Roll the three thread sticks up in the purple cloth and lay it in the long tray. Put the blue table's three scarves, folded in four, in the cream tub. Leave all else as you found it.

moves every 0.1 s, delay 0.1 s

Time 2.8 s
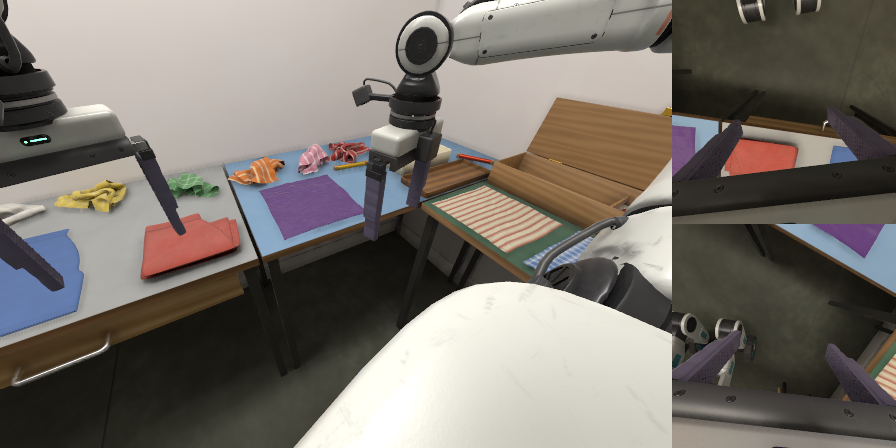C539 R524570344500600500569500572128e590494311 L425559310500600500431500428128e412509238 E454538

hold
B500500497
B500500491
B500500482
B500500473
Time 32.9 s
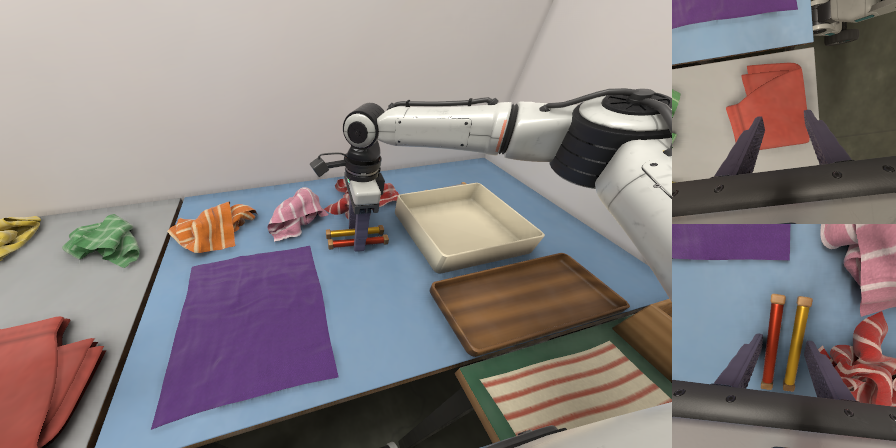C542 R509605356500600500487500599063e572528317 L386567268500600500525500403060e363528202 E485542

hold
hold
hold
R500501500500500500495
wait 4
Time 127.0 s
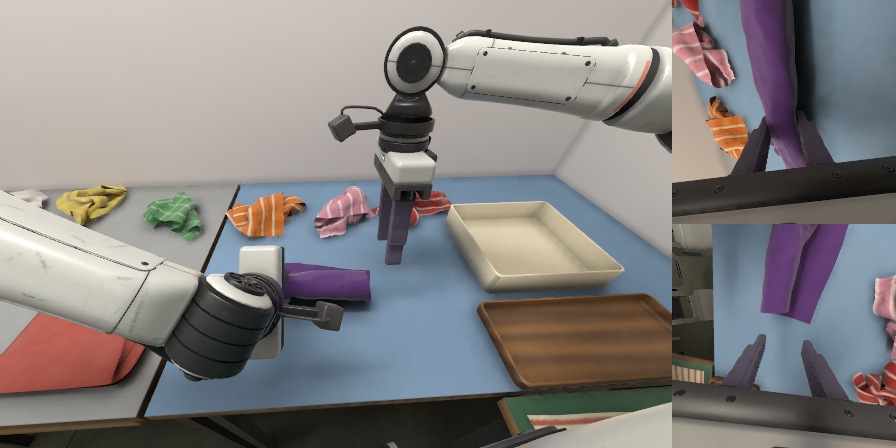C542 R520578323501599486495514599054e590517309 L472597317496577564503564423037e414502273 E485542

hold
hold
R500500500500500500522 L500500500499500500500
R501500500501500500500 L501500499498500500500
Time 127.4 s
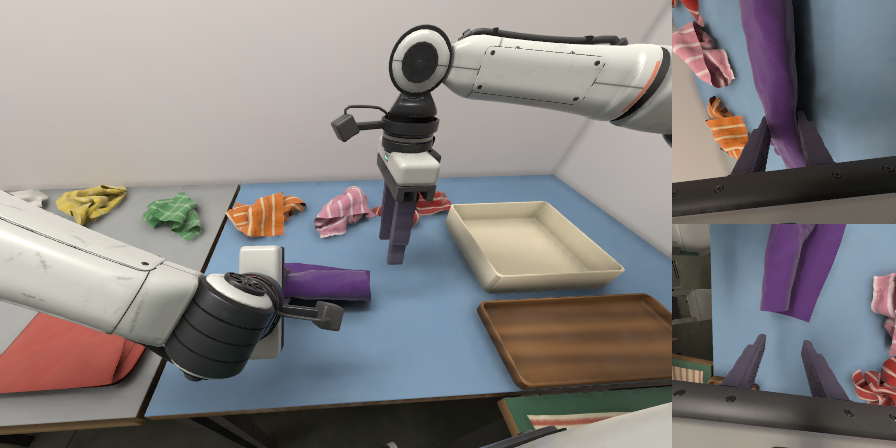C542 R520578323501599487495513599054e590517309 L472597317496577564503564423037e414502273 E485542

R501500500502500500500 L500500500496500500500
R500500500502500500500 L499500500494500500500
R500501500502500500500 L499500500493499499500
R500501500503500500500 L500500499492500499500
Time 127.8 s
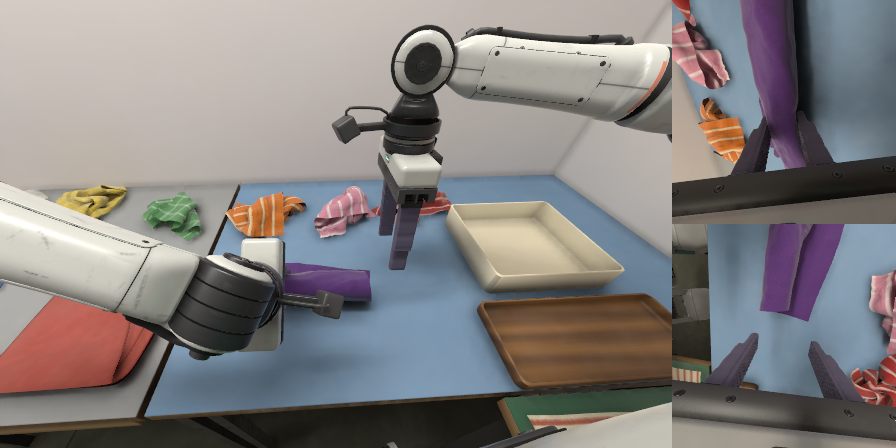C542 R520578323501599490495510599076e591517308 L472598317496582557503557418037e412501272 E485542

R501500500503500500500 L500500499492500500500
R501500500503500500500 L500500499492500500500e499496497
R500501500503500500500 L501500499492500499505
R500501500503500500500 L500500499492500499500
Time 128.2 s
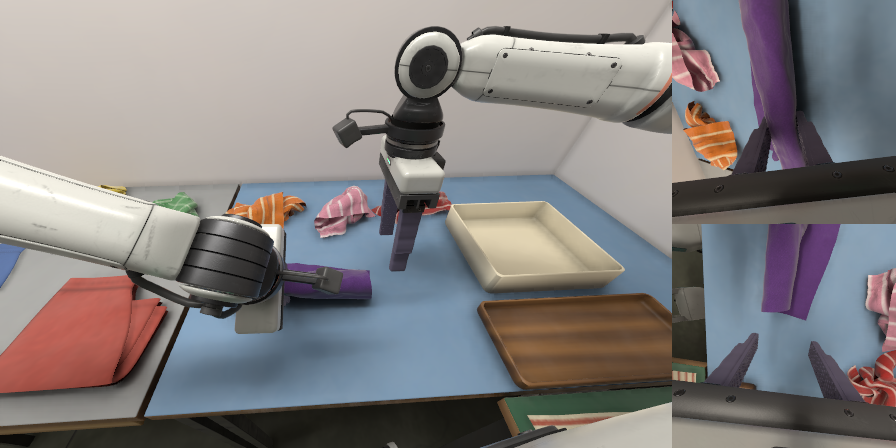C542 R520578323501600494495506600076e592516308 L472597317496588547503547412032e411500271 E485542

R500500500503500500500 L499501499492500499505
R501500500503500500500 L500501499492500500500
R501500500503500500500 L500500499492500500495
R501500500503500500500 L500500499492500500500
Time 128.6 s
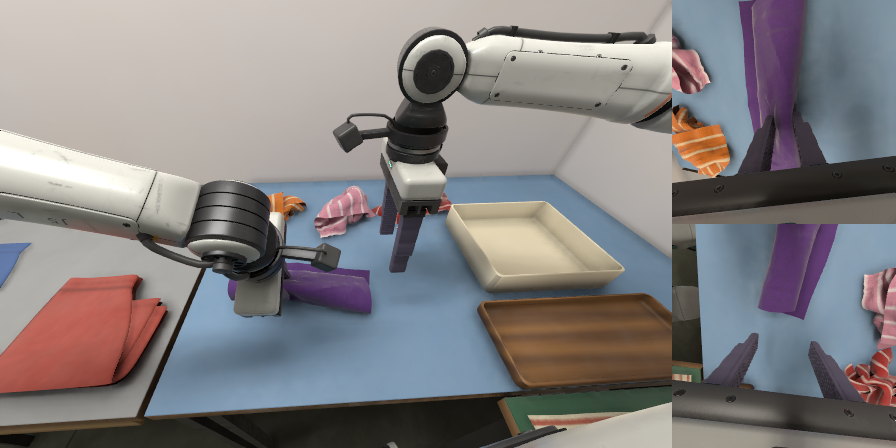C542 R520578323501600499495501600076e593516307 L472598316497594534504534406022e409501271 E485542

R500500500502500501500 L499500499492500499495
R500500500502500501500 L500500499492500499500
R500501500503500500500 L500500499492500500495
R500500501503500500500 L500500499491500500500
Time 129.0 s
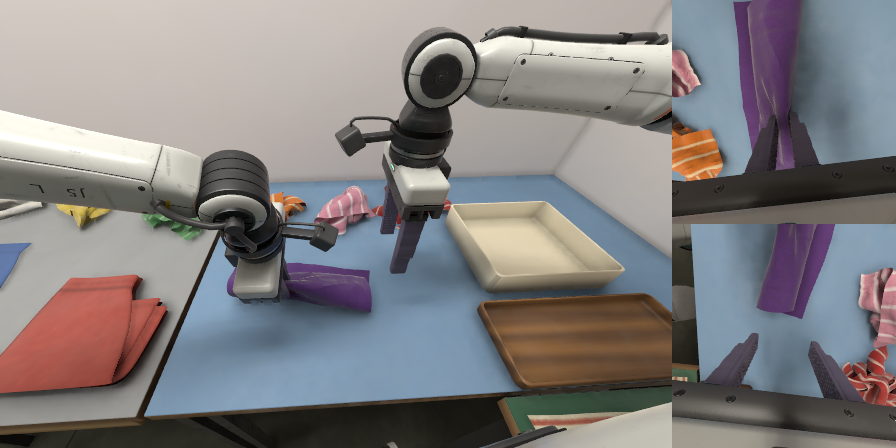C542 R521578323500600503495497600076e594516306 L472597316498597524504524403014e409503272 E485542

R500500501503500500500 L499502499491499500496
R500501500503500500500 L499502498492499500500e503504504
R500501500503500500500 L499503498492500500497
R500501499503500500500 L500503498491500499500
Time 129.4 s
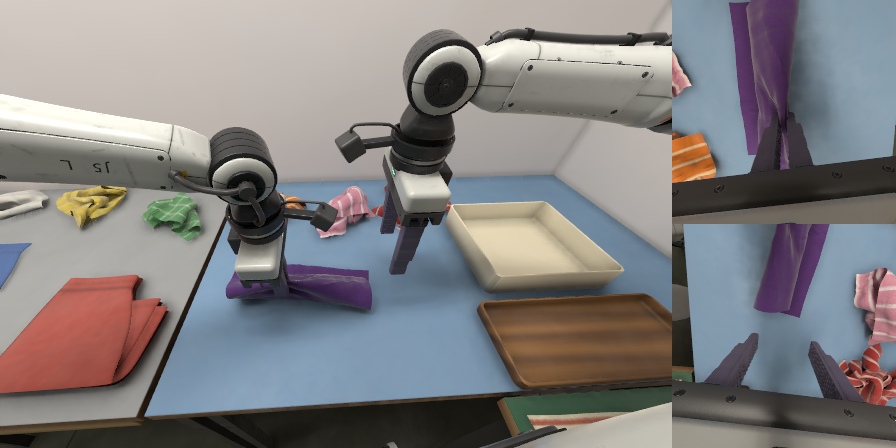C542 R520579323500600508495492600076e595516306 L472597316499599511505512401005e410506274 E485542

R500500499503500500500 L500503498491500499497
R500500500503500500500 L499503498491500500500
R499501500503500500500 L499504498491500500500
R499501499504500500500 L499503498491500500500
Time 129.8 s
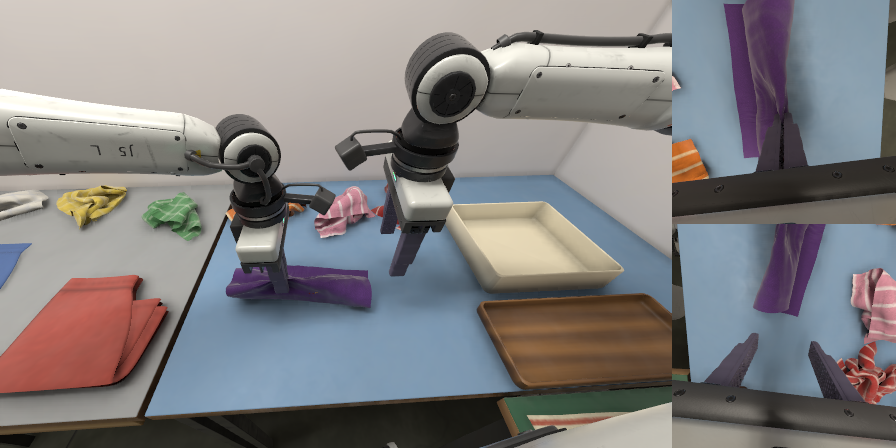C542 R520579323500599513495487599076e595515306 L472596315500600498505498400002e411509276 E485542

R499500499504500501500 L499503498491500500500
R499500499503500501500 L499503498492500500505
R499500499503500500500 L499503499492500500500
R499500499503500500500 L499502499492500500500
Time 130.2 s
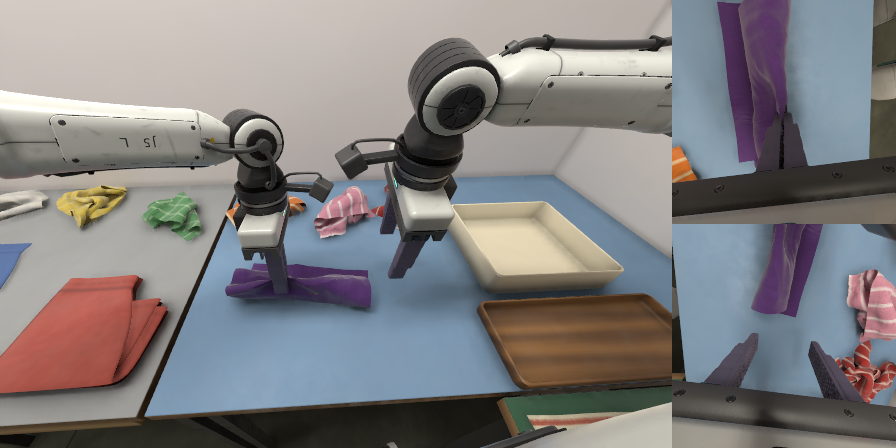C542 R520579322499598519495481598076e596515305 L472596315502599484505484401002e414514279 E485542

R499501499503500500500 L499502498491500501500
R499501500503500500500 L499502498491500501500
R499501500503500500500 L499501499492500500500
R499500499504500500500 L499501499492500500500
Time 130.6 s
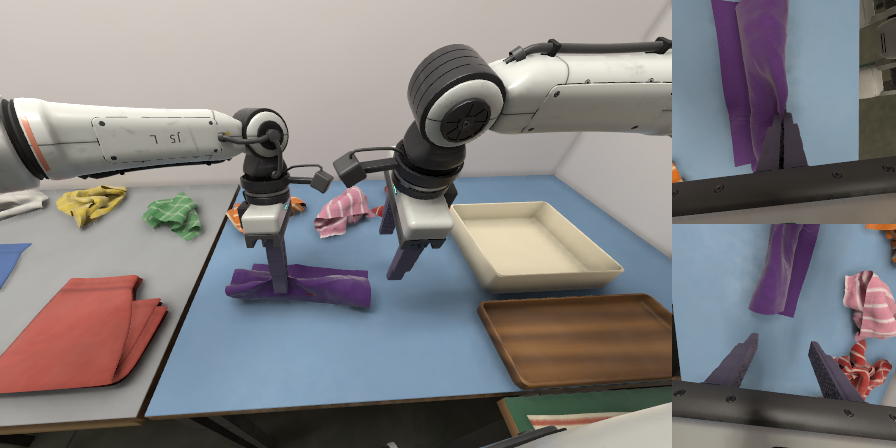C542 R520579322499597523496477597076e595515305 L471596314502596472505472404002e417517281 E485542

R499500499504500500500e500495498 L499501499492500500500
R499500499503500500500 L500500499492500500500
R499500499503500500500 L500499499492500500500
R499501499503500501500 L500499499492500500500
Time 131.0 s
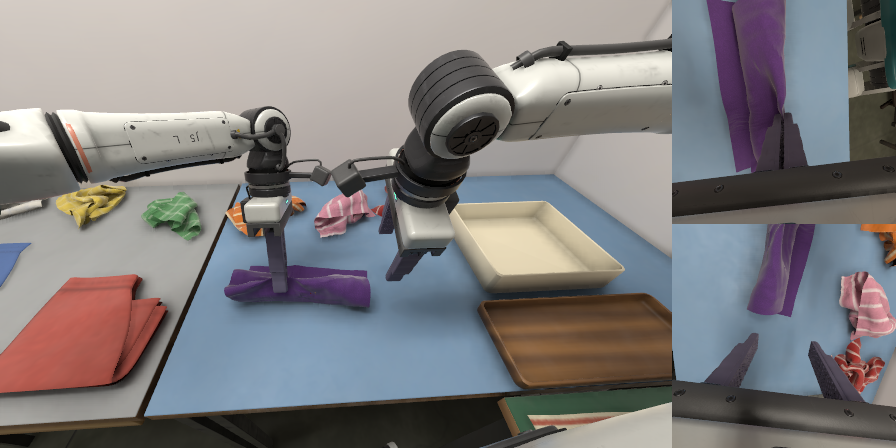C542 R519579321499596529496471595076e595513305 L471595314503591459504459409002e423522284 E485542

R499501499503499501500 L499499500492500500500
R500500499503500500500 L500499500493500500500
R500500500 L500499499495500500500
R500500500501500500500 L500499499497500500500
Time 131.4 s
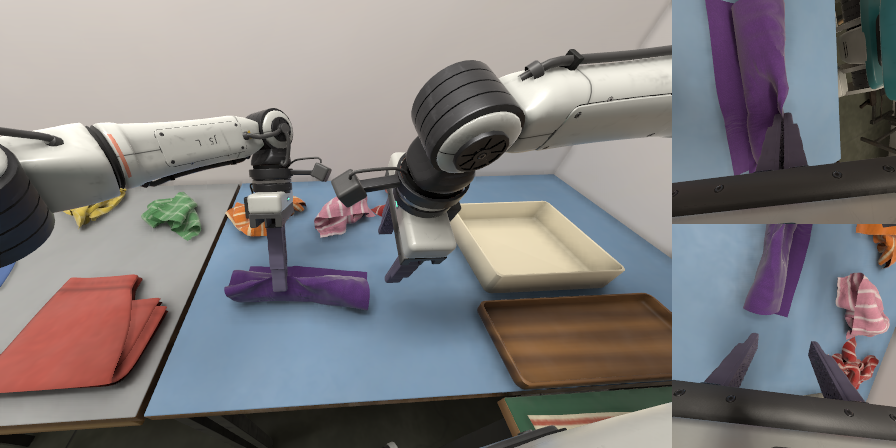C542 R519579321498594533495467594076e595513304 L471595314503587450504450413002e427526285 E485542

hold
L500500500
hold
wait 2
R500502499499500502534
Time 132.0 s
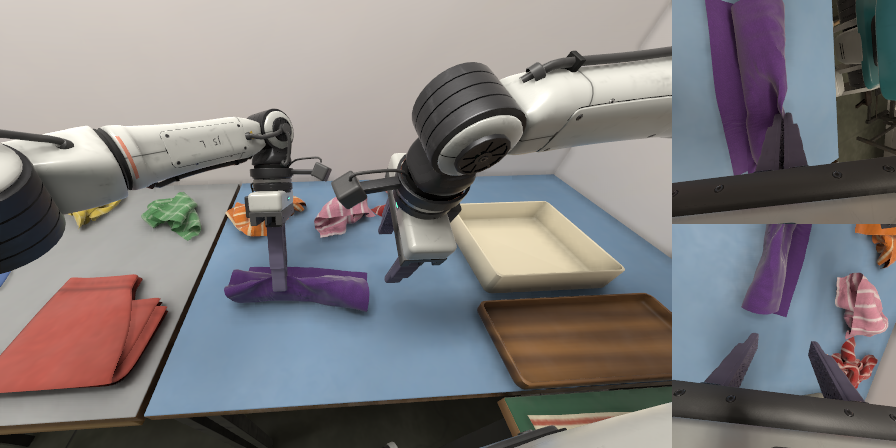C542 R519579321498594534496466594076e595512304 L471595314503586449504449414002e429527286 E485542

R500504499498500504500
R501506499496500506500
R501508499495499508500
R501510499494499510500
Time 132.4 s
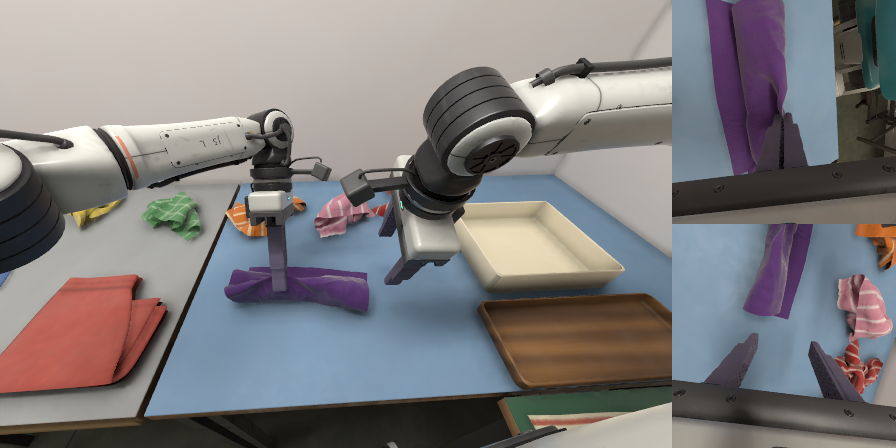C542 R519581321491595529498470595086e601517302 L471595314503586449504449414002e429527286 E485542

R501511499493500512500
R501510498493500512500
R501510498493499512500
R501511498493499512500
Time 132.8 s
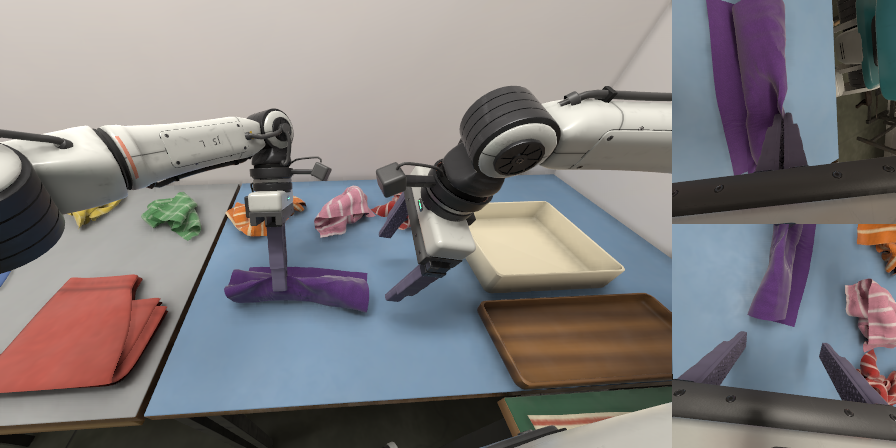C542 R520586320474595519501480598110e612526294 L471595314503586449504449414002e429527286 E485542

R501511498493500512500
R499511498494500513500
R497511497495499513500
R496511496496499513500
